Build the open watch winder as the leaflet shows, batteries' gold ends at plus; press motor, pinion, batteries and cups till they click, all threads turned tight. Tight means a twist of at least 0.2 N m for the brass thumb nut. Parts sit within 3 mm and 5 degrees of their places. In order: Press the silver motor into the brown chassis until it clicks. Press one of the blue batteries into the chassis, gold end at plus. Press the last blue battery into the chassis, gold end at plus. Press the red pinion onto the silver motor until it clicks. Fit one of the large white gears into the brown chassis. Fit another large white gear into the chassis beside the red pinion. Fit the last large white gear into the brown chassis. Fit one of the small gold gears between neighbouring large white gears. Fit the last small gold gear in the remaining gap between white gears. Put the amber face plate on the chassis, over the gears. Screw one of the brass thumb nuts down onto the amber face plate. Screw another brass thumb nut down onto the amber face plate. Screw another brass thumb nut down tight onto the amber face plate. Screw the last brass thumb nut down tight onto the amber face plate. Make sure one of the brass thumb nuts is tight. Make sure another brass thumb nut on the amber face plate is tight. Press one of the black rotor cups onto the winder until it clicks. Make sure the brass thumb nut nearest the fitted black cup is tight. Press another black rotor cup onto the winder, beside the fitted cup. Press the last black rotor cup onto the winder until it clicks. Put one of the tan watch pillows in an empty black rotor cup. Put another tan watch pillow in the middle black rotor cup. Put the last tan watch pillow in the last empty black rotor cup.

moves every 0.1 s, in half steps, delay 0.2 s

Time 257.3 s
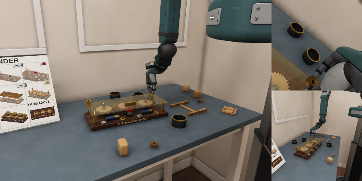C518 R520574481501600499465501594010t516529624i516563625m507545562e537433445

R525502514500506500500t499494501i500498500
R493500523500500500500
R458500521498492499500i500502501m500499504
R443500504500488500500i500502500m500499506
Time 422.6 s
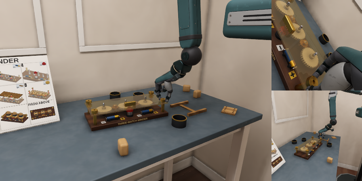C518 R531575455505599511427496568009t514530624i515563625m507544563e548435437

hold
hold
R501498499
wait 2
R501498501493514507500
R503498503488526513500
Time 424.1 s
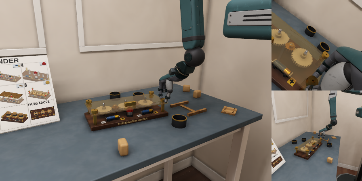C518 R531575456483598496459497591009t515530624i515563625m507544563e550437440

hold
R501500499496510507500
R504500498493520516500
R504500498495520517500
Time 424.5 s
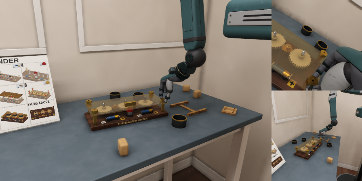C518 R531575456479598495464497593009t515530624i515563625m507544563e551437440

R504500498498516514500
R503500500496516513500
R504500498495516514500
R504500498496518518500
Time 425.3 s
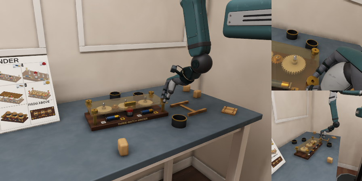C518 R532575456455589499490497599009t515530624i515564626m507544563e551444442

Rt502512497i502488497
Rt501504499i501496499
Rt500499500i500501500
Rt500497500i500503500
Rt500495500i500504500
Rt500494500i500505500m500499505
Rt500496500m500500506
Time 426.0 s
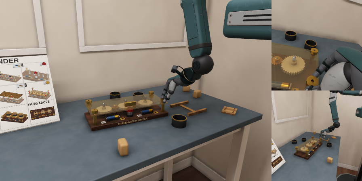C518 R532575455455589499491497600012t515528625i515566626m507544563e551444442

Ri500501500m499501507
Rm499500506
Rm500499505
hold
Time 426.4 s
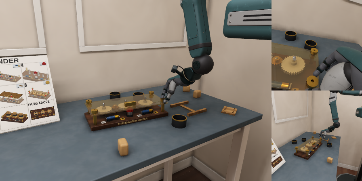C518 R532575455455589499491497600019t515524624i515570626m506544570e551444442

Rm500500502
hold
hold
R497500500505490491500
R497500500511480483500
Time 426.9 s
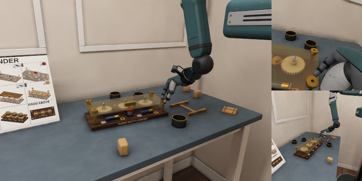C518 R532575455455589499491497600018t515523624i515570626m506543574e551444442

R497498500514474480500
R496498499514474480500
R497498497515476481500
R497500497515476481500
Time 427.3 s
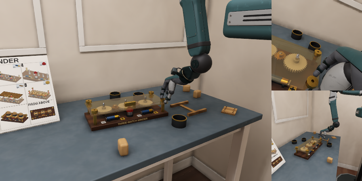C518 R531575456467595501473490596018t515523624i515570626m506543574e551442441

R496500499514474480500
R496500499514474480500
R496498499514476483500
R496498499514476483500
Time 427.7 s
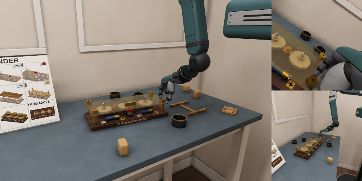C518 R531575455481598506453485587018t515523624i515570626m506543574e550441440

R497500497514474483500
R497500497515474481500
R497500497514474483500
R496500496514476483500
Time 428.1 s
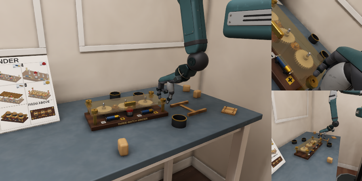C518 R531575455492599515436484575018t515523624i515570626m506543574e548440439

R496500496514474483500
R497500497515474481500
R497502497515474481500
R498502496514474483500
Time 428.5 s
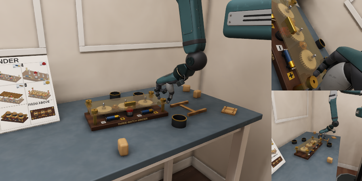C518 R531575455502597525421486560018t515523624i515570626m506543574e547439438

R498502496514476483500
R498500496514476483500
R497500497517474483500
R499502499515476484500
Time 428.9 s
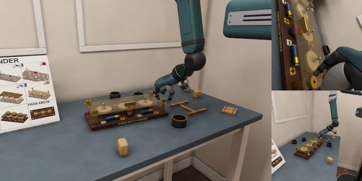C518 R531575455508593535411491545018t515523624i515570626m506543574e546439437

R499502499508486491500
hold
hold
R503500500500500500500
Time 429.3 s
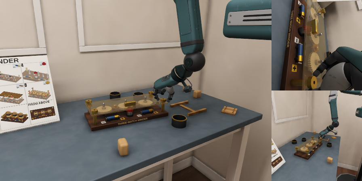C518 R530575455511589544405496532018t515523624i515570626m506543574e544440436

hold
Rt500506500i500493500
R500498500
Ri500493500
Ri500498499
R501500501t501506498i501491497
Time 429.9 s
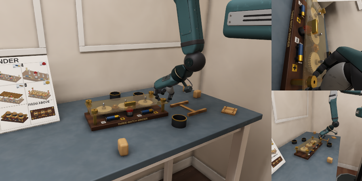C518 R531575455511589544405496531012t515527625i515566626m506543574e544440436

Rt501512497i502486496m500500497
Rt502516495i503482494
Rt501511497i502486496m500500497
Rt500506499i501492498m500500497
Rm500500497
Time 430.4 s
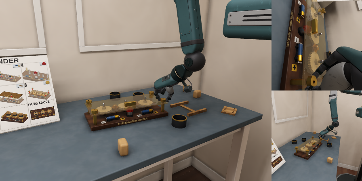C518 R531575455511589544405497532010t516529624i516564626m506544571e545440436

Rm500500497
Rt500508498i501491498m500500497
Rt500507498m500500497
Rm500500497
Rm500500497
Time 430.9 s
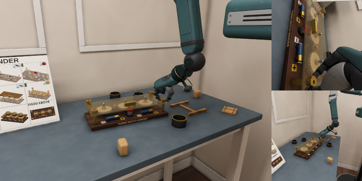C518 R531575455511589544405497532010t515528624i515564626m506544567e545440436

hold
hold
R501498501493506502500
R500498503487512505500
R500498503486514506500
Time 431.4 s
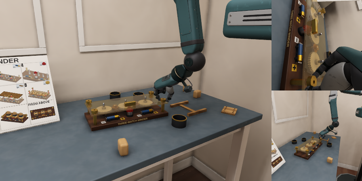C518 R531575455511589543405497532010t515528624i515564626m506544564e545439436

R500498503486516506500
R502498504485518507500
R502498504483522509500
R502498504482526510500t501508498i501491497m500501499
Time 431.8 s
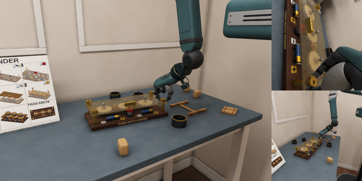C518 R530575455512594532410497543010t514528624i515564626m506544564e546437436

R502498504482526510500
R503498506483528512500t502508498i501491497
R504498504485528513500t503509498
R503498503489520509500i501490498
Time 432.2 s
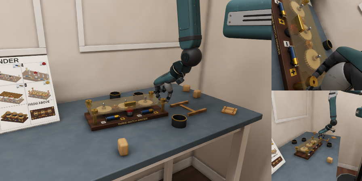C518 R530575455509598517420497559010t513528624i515563625m506545563e548435437

Rt503510497i502490497
Ri502489497
Rt502511498
R501500499500502500500
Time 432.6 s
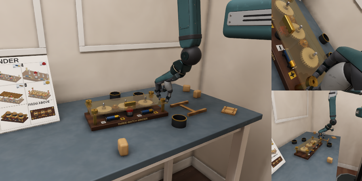C518 R531575456505599510427497568010t514529624i516563625m506545563e548435437

R503498500494512506500t502512497i501488496
R503498503489522512500
R503500503488526516500t503512496i502487496
R504500501488526516500t503513496i502486496
R504498501489526514500t504514496
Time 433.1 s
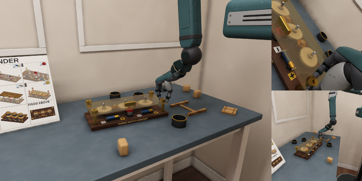C518 R531575456500600504435497576010t514529624i515563625m506545563e549435438

R504498501490526516500
R504500501491528519500t504515496i502484495
R506500503491528519500
R504500501493518513500
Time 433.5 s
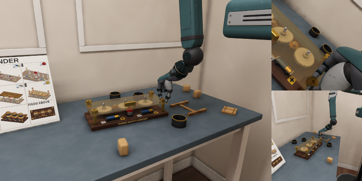C518 R531575456488599498452496587009t514529624i515563626m506545563e550436439

hold
hold
R503500500497510509500
R506500500495520514500
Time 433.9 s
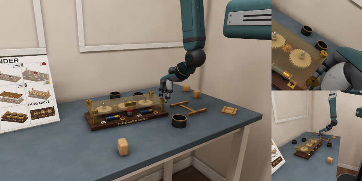C518 R531575456481598495462497592009t513529624i515563625m506545563e550437440

R506500500493520516500
R506500500495518514500t506515496
R506500500498516514500
R506500500498516514500
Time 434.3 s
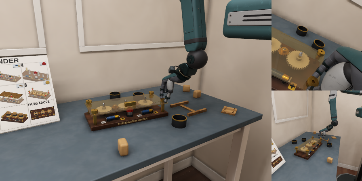C518 R531575456471596495473497596009t513530624i515563626m506545563e551439441

R506502500496518518500
R506502500496520521500
R504500498498514514500
R503500500
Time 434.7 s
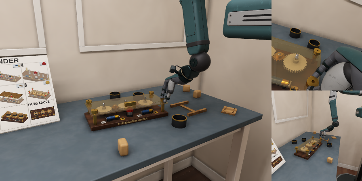C518 R531575456459591497486497599009t513530624i515563626m506545563e551443442

Rt507514496
hold
Rt506511497i502488496
Rt502504499i501496499
Rt500499500i500501500
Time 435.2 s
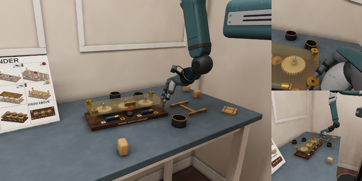C518 R531575456455589498490497599010t513529624i516564626m506545563e551444442

Rt500497500i500503500
Rt500495500i500505500
Rt501494500i499506499m500499505
Rt502497501i500504500m500499506
Rm500500507
Rm500500506
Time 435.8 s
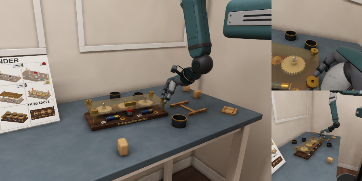C518 R532575456455589499491497600018t514523624i515570625m506544567e551443442

Ri500499500m500500505
hold
Rm500500502
hold
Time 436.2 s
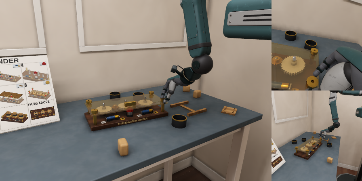C518 R532575456455589499491497600018t515524625i515570626m507544574e551443442

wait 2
R499500499507490493500
R497500500512480484500
R497498500514476480500
R496498499514474480500
R497498497514474480500
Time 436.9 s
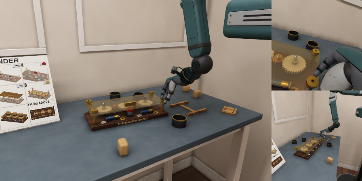C518 R531575456462592500481492598018t515524625i515570626m507544574e551443442

R497500497515476481500
R497500497515476481500
R496500499515474481500
R494498497514474480500
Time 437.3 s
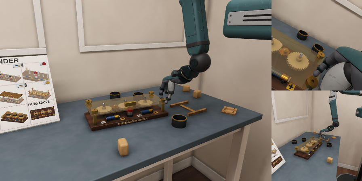C518 R531575456475597504461486591018t515524625i515570626m507544574e550441441

R496498496512476481500
R497500497514476483500
R497500497515474481500
R497500497515474481500
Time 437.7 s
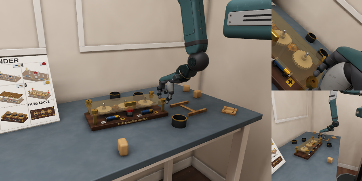C518 R531575455488599511443484580018t515524625i515570626m507544574e549440439

R497500497514476483500
R497500497514476483500
R497500497515474481500
R497502497515474481500
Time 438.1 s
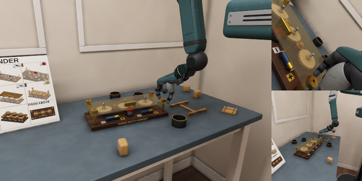C518 R531575455498598521427485566018t515524625i515570626m507544574e547439438

R498502496515474481500
R498500496515474484500
R498500496515476484500
R498502496514476483500
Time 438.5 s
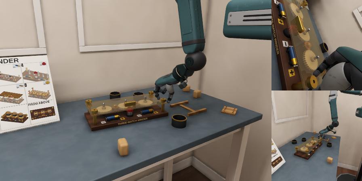C518 R531575455507594532413490549018t515524625i515570626m507544574e546440437

R497502497514476483500
R499500499510486490500
hold
R500500500500500500500
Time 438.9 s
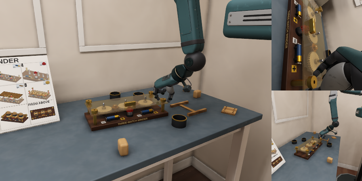C518 R530575455511589544405496532018t515524625i515570626m507544574e544440436

hold
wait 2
Rt501506500i500494500
hold
Rt500506500i500494500
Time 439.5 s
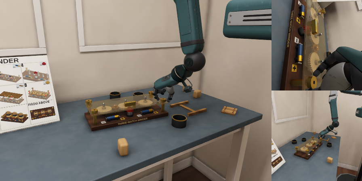C518 R530575455511589544405496532018t515524625i515570626m507544574e544440436

Rt500506500i500494500
Rt500504499i500495499
Rt501510497i501490497m500500498
Rt502515495i503485495m500500497
Rt502517494i503484494
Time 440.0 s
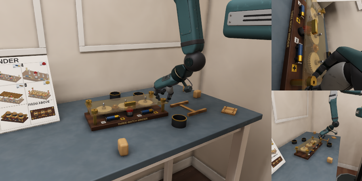C518 R530575455511589544405496532009t515529625i515563626m507544572e544440436

Rt502518495i503483495m500500497
Rt501517495m500500497
Rm500500497
Ri502483494m500500497
hold
R500500500497502500500m500500497
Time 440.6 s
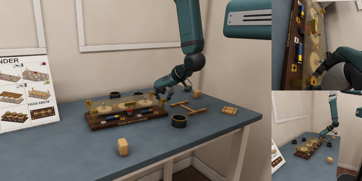C518 R531575455511589544405496532009t515529624i515563626m507544568e544440436

R501498501492508503500
R500498503487514505500m500500497
R500498503486516506500
R500498503485518507500
R502498504483522509500m500501498
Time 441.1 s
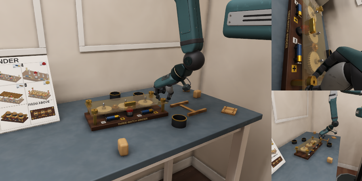C518 R530575455512592537408496538009t515529624i515563625m507544564e545438436

R502498504482524510500
R502498504482526510500
R503498506482526513500
R504498504482528513500
